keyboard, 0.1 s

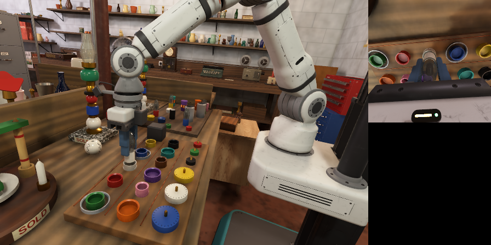R -127 254 456, 0 100 0, 25 0 97, 28. Camera 340, 3 35 94, 100 -9 0

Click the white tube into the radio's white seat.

> f4 x27
